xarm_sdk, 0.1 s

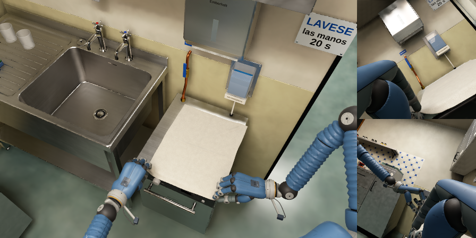R 447 37 24, 23 65 -72, 46 58 67, 0, tips 27 59 197, 30 91 199, 11 70 118, -18 65 105. L 700 314 21, 49 -49 -72, -51 50 -70, 0, tips 27 -58 197, 30 -89 199, 11 -70 118, -18 -65 105. Camera 28 428 1335, 56 -23 -80, -35 -94 2
right.set_servo_cartesian([447.5, 37.3, 23.6, 136.9, -9.5, 150.7])
right.set_gripper_position(0)
right.move_thumb(27.0, 59.4, 196.9)
right.move_index(29.9, 90.7, 198.6)
right.move_middle(10.9, 70.5, 117.6)
right.move_ring(-18.4, 64.7, 104.6)
left.set_servo_cartesian([700.4, 314.0, 21.1, -136.0, -0.2, -134.8])
left.set_gripper_position(0)
left.move_thumb(26.8, -58.0, 196.9)
left.move_index(30.1, -89.4, 199.1)
left.move_middle(10.9, -69.8, 118.2)
left.move_ring(-18.2, -64.6, 105.1)

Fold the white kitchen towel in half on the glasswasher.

right.set_servo_cartesian([446.6, 35.5, 23.2, 136.9, -9.5, 150.7])
right.move_thumb(26.5, 59.9, 198.6)
right.move_index(29.5, 90.0, 200.5)
right.move_middle(10.6, 70.3, 120.1)
right.move_ring(-18.4, 64.6, 107.4)
left.set_servo_cartesian([698.4, 315.7, 20.2, -136.0, -0.1, -134.8])
left.move_thumb(26.4, -59.7, 197.9)
left.move_index(29.6, -88.0, 200.1)
left.move_middle(10.9, -69.8, 120.4)
left.move_ring(-18.2, -64.6, 107.1)
